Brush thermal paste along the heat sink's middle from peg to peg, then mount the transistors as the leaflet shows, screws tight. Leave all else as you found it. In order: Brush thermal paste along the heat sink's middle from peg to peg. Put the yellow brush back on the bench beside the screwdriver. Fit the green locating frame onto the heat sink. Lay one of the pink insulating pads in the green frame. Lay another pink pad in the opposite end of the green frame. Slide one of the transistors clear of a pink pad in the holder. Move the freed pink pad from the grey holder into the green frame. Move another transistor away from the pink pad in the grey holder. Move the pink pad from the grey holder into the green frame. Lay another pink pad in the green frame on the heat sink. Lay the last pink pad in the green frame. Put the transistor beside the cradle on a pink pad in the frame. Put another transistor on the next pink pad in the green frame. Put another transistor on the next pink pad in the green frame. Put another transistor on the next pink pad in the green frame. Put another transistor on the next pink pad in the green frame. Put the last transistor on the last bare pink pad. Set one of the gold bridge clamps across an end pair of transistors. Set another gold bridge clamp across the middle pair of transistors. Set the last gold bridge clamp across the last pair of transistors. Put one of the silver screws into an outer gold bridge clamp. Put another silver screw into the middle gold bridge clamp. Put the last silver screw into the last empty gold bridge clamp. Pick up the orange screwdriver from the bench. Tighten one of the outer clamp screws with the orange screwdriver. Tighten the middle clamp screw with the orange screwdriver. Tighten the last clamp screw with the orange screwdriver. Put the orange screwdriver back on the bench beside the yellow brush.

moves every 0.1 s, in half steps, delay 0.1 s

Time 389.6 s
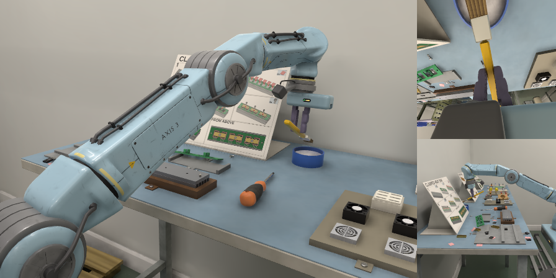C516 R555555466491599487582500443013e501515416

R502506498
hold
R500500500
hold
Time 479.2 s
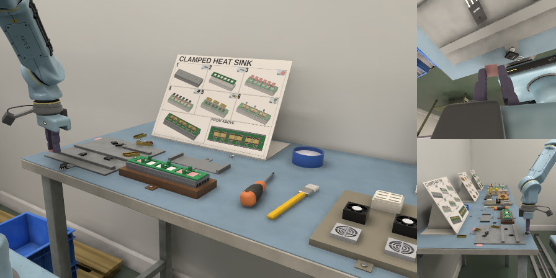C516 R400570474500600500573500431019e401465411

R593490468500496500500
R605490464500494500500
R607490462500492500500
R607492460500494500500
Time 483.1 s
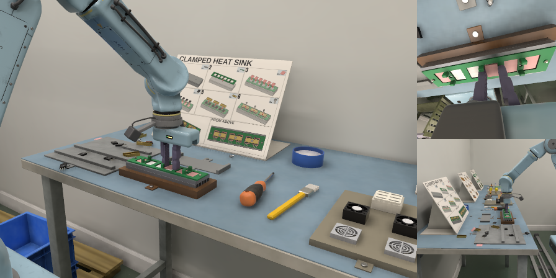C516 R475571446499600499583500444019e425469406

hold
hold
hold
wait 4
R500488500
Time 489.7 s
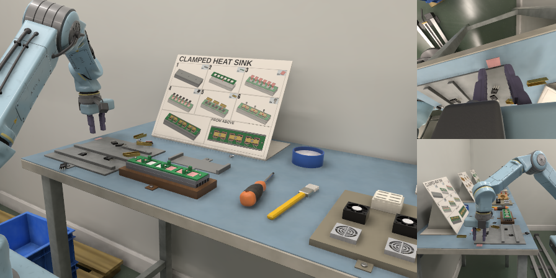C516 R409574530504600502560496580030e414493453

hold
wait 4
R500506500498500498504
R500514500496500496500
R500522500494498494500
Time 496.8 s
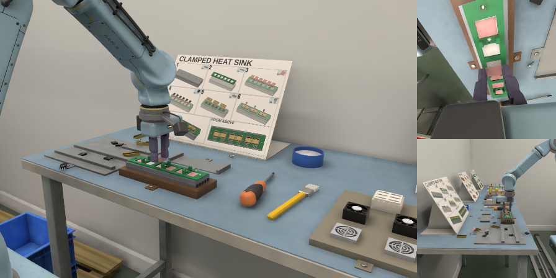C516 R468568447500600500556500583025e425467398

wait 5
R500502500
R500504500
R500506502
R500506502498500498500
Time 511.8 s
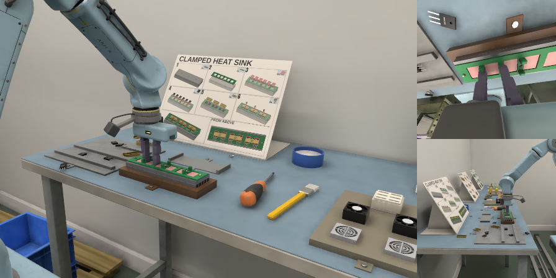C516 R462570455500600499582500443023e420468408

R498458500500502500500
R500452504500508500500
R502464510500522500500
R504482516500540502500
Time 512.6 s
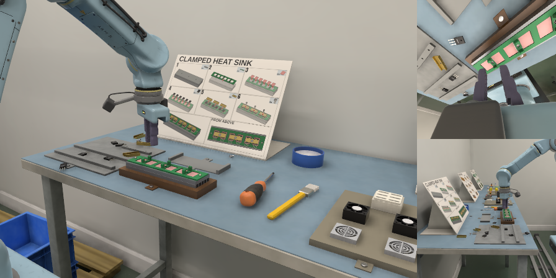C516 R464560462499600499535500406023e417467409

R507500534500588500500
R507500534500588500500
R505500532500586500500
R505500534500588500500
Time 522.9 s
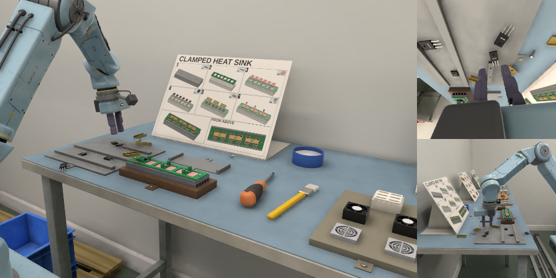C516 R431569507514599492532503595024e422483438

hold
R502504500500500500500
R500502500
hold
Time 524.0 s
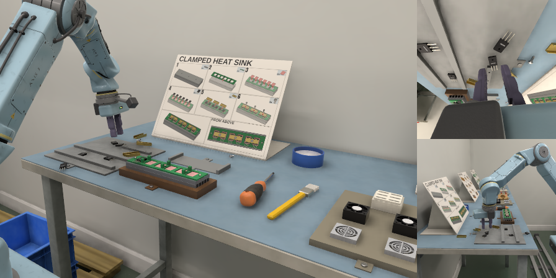C516 R431572508514599492531503595024e423483439

R508528500506498500500
R506526502
R504518500
R502512500
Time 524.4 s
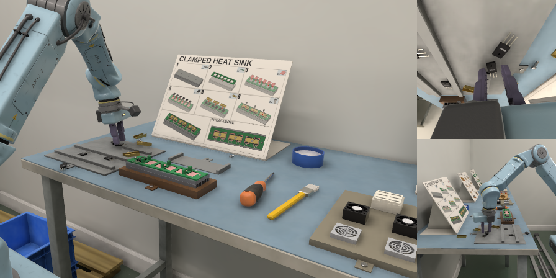C516 R432577508514599495530500595024e424485440

R502508500
R500504500
hold
hold
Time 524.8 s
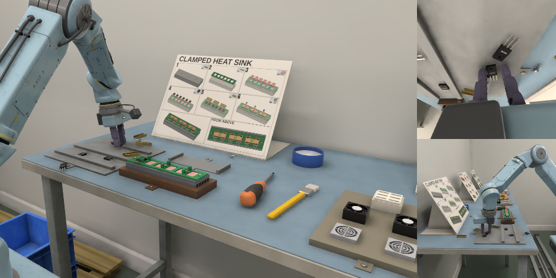C516 R432578508514599495530500595024e425485440

R500500500500500500488
hold
hold
hold
hold
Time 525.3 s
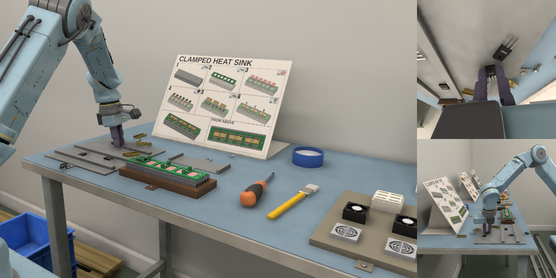C516 R432578508514599495530500595015e425485440

hold
R500488500500500500495
R498474500
R498460498502502502500
R502452494502508502500
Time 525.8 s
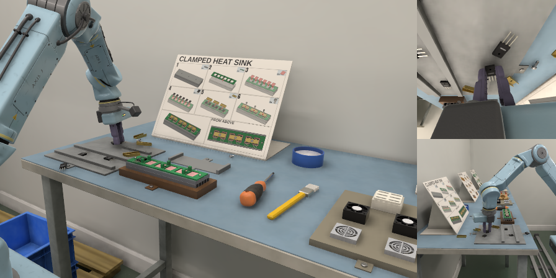C516 R432575508514599495530500595015e424483438

R510460478500522502500
R521476462500538502500
R533486443502556504500
R541490427504572506500
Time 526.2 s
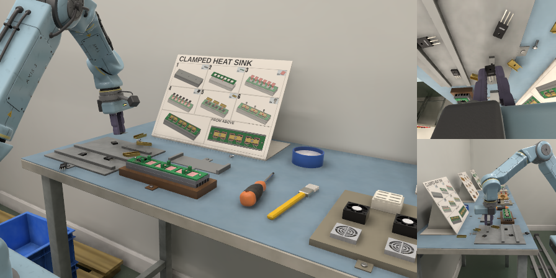C516 R435567502511599494550500587015e423478431

R549492419504582506500
R551492417504586504500
R549492417506584502500
R549492417506584502500
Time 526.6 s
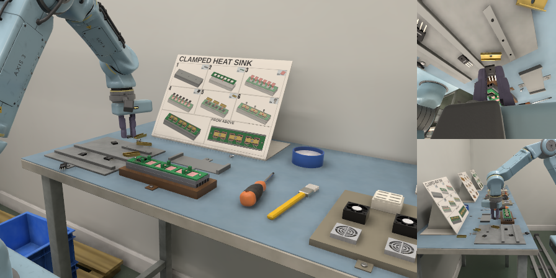C516 R445565484503600493591500541015e422472419

R551490415506584502500
R549490419506584500500
R547492421506580500500
R543494429506572500500
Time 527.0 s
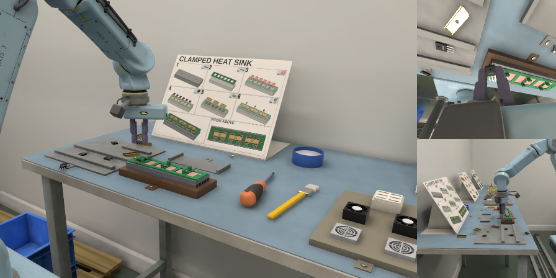C516 R456563466499600497598500478015e419467408

R535500447504554498500
R523506464502536498500
R512516482500520500500
R504520492
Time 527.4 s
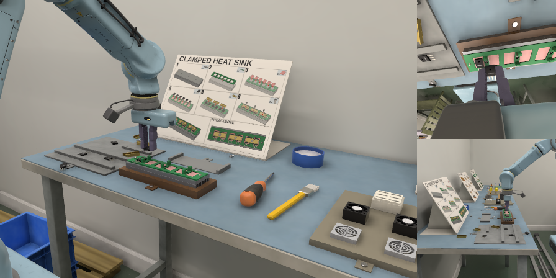C516 R462564455500600500583500445015e418466405

R500518500
R500510500
hold
R500502500
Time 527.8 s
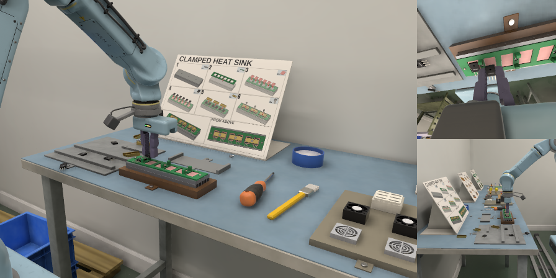C516 R462567454499600500583500444015e419467406

hold
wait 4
R500502500498500498500
R502504502
R502506502498500498500
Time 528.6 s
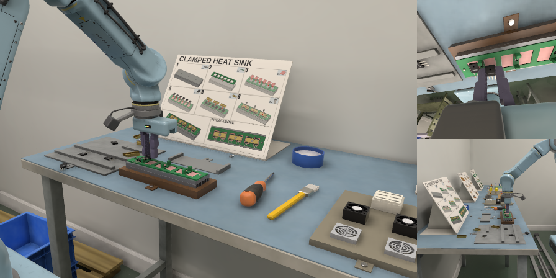C516 R463568455500600499583499444015e419467406

R500508500498500498500
R500510500498498498500
R500510500
R500510500
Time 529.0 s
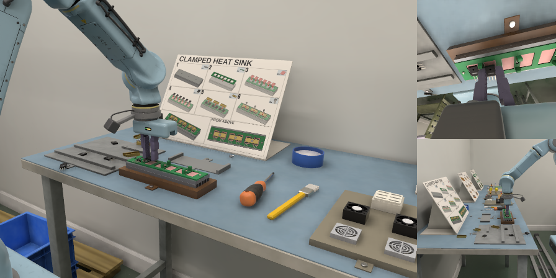C516 R463570455501600498583497445015e420468408

R500508500
R500506500
R500504500
hold
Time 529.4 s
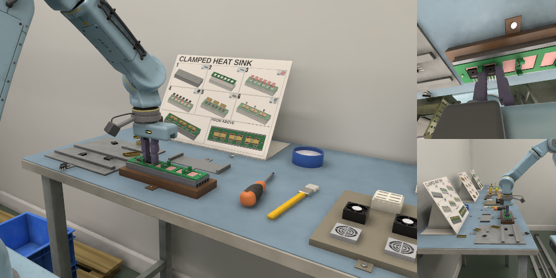C516 R463571455501600498583497445015e420468408

R500502500
hold
hold
R500502500500502500510
R500502500500502500505
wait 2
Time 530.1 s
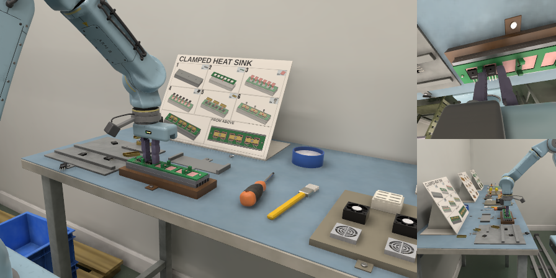C516 R463571455501600498583498444020e420468408

hold
hold
R498492500
R498480500
R496468504500502500500
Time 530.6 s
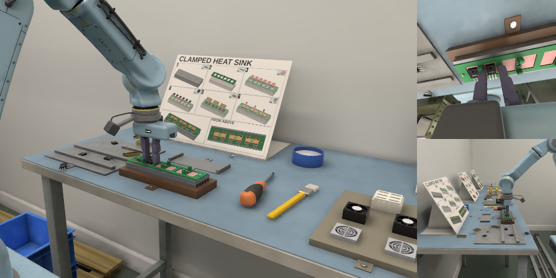C516 R462569455501600498583498444020e419467407

R494464510500508500504
R484478528500526500500
R473494548500544500500
R463504567500562502500
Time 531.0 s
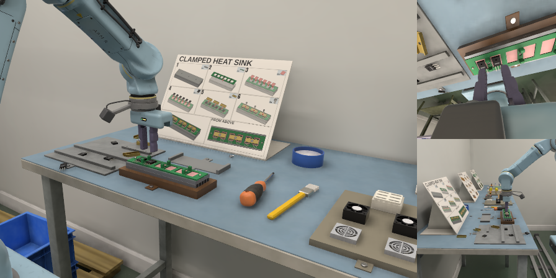C516 R459564461501600497571497429024e417467409

R457508579502574502500
R453510587502580500500
R448508589502582500500
R448508591502584500500
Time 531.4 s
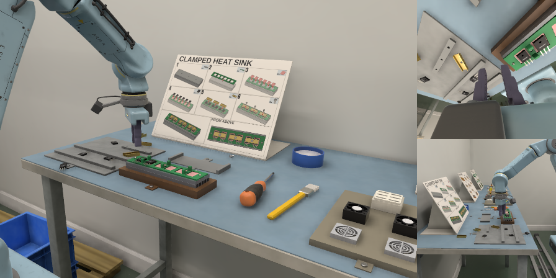C516 R449566479500600498519498402024e415471420

R450508591502586500500
R448508593502588500500
R444508597502592502500e477532566
R446508595502588500500
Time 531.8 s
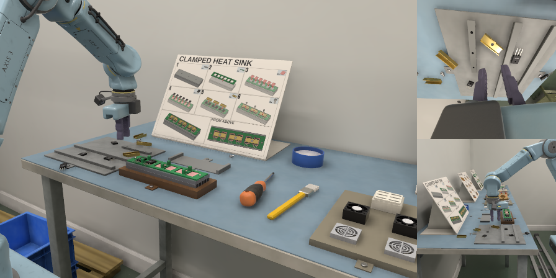C516 R438568500499600499455498411024e410477434

R452508589502582500500
R459506569502566500500
R473506548502548500500
R486508528502528500500
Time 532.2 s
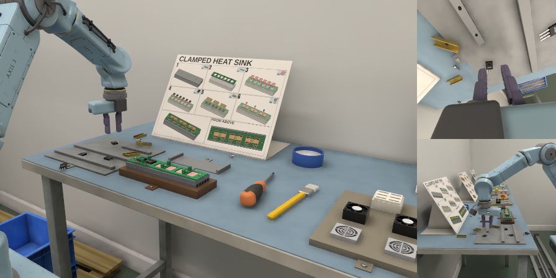C516 R430569516499600500417499445024e404484446

R496510512
R500508502500502500500
R500506500
R500504500
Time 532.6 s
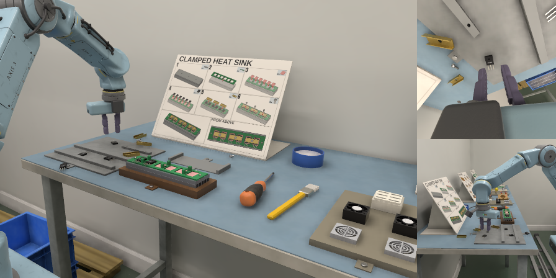C516 R429571517499600500414499449024e404485448

hold
hold
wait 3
R502508500
R502514502
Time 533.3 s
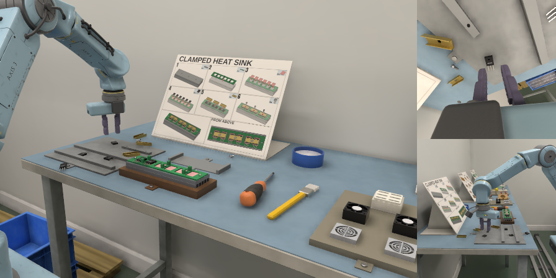C516 R429572517499600500414499449024e404485448

R502522504500500498500
R502526504
R502524502
R502518500
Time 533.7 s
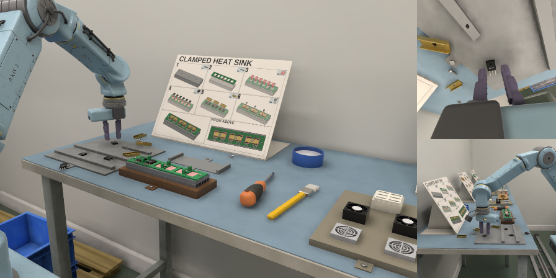C516 R429577518500600500414500449024e404487450

R500512500
R500508500498500500500
R500504500
hold
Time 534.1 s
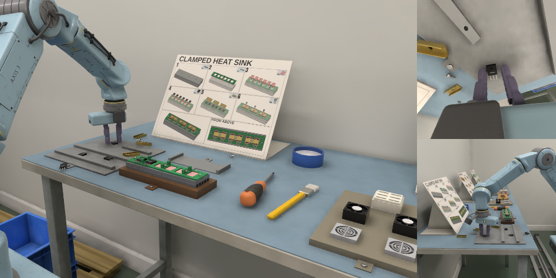C516 R430579518500600499414499449024e404488451

hold
R500500500500500500488
hold
hold
hold
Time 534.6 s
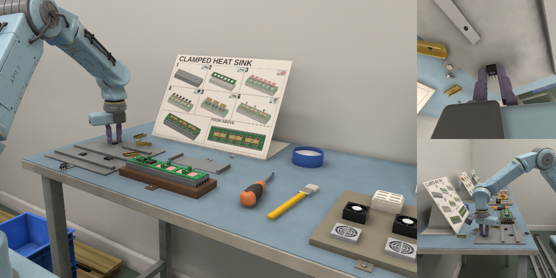C516 R430579518500600499414499449016e404488451

hold
hold
R500500500500500500495
hold
hold
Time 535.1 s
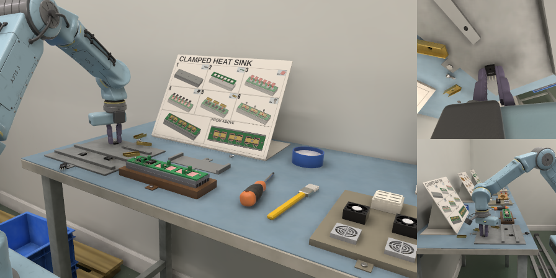C516 R430579518500600499414499449015e404488451

R500486500
R500472498
R502456494502496500500
R506450488500490500500
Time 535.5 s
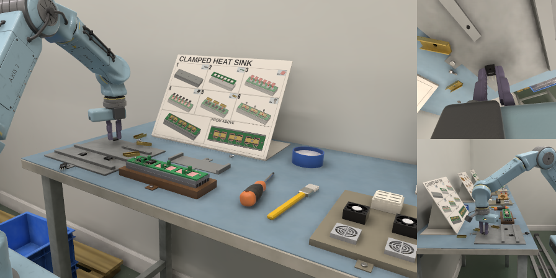C516 R430574517500600499415500448015e404486448

R519462470500474500500
R533480451500456500500
R547488427500438500500
R554492411498424500500
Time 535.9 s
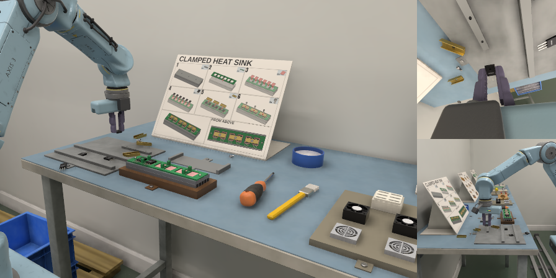C516 R436568507500600500435500424015e408479439

R560492403498418500500
R560492401500416500500
R558492405500418498500
R556492407498420498500
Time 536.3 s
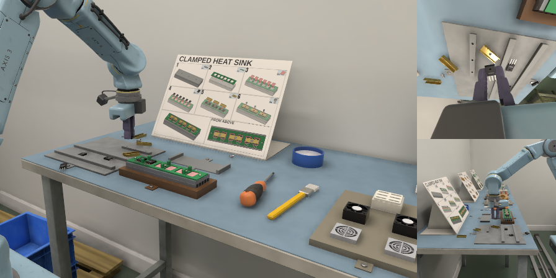C516 R449566485500600501493501400015e415472424

R554492409498422500500
R556492411498422500500
R553492413498424500500
R551494417498426500500
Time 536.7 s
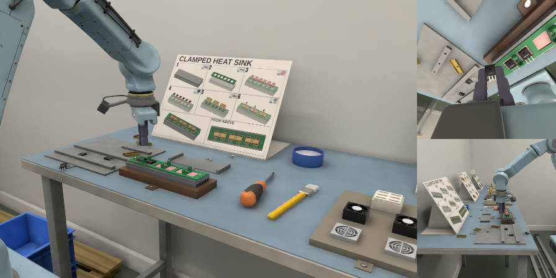C516 R460564466500600500549500413015e418468411

R547496421500432500500
R539500435500444498500
R527506454500460498500
R514514478498478500500
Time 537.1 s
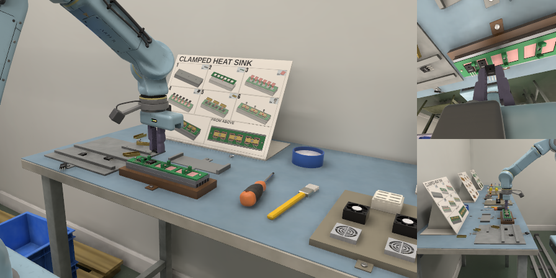C516 R468564451500600500580500441015e420467404

R506520492498492500500
R502518498
R500512500
hold
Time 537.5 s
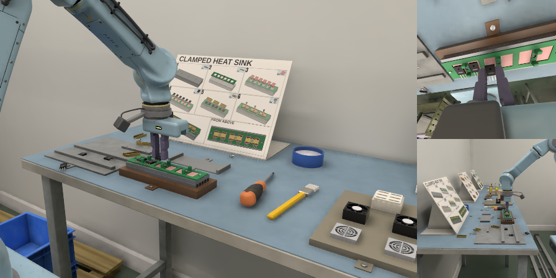C516 R469567450500600500583500444015e421467405

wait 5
R500502500
R500504500
R500506500500500502500
R500508500
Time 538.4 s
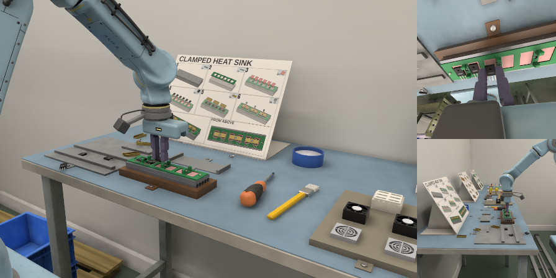C516 R469568450500600500583500444015e422468405

R502508500
R500508500
R500508500
R500508500
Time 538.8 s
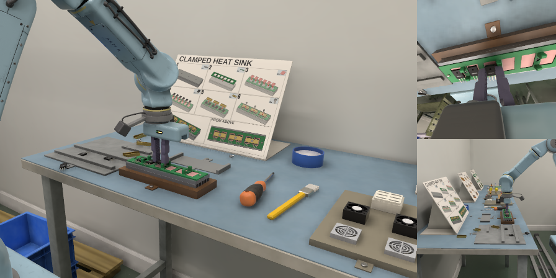C516 R469570450499600500583500444015e423468406

R500506500
R500504500
hold
R500502500
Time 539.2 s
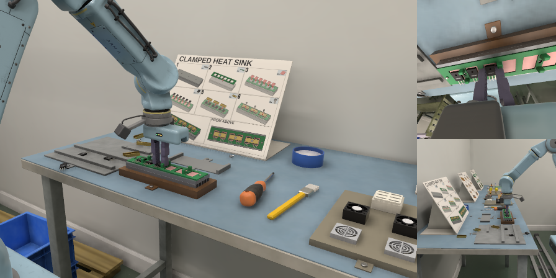C516 R469571450499600500583500443015e423468406

hold
hold
R500502500500500500510
R500502500500500500505
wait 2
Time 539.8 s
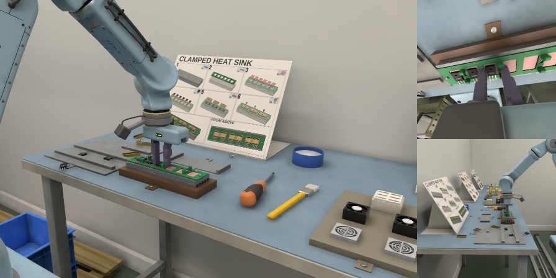C516 R469571450499600500583500443022e423468406

hold
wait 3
R498492500
R498482502
R496468502502498500500
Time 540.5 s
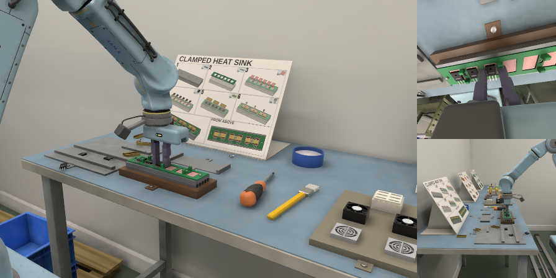C516 R469570450499600500582500443020e422468406

R490462502502496500504
R474476504500490498500
R454494509500484494500
R428506515500476492500
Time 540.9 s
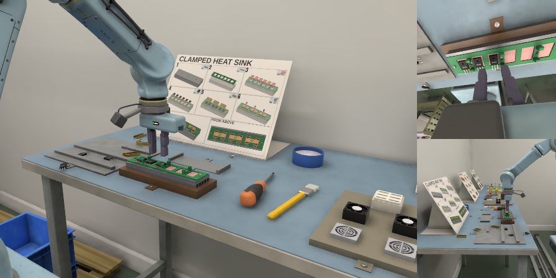C516 R465564451500600500586500448024e417466403

R406508518500468490500
R398510520502464488500
R392510520504462488500
R390512522504462490500
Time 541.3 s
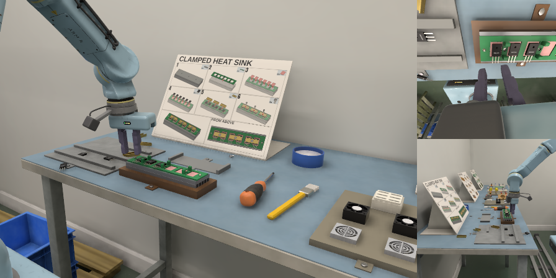C516 R445566456509600503595493470024e406463400

R390512524504460490500
R392510522506460490500
R394510522508462490500
R402510520508466492500
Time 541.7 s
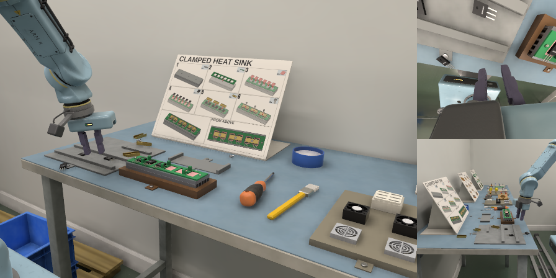C516 R421568461515598510599485499024e399462398

R416508519506472494500
R436508513504478494500
R462508509502486496500
R482508504502494500500
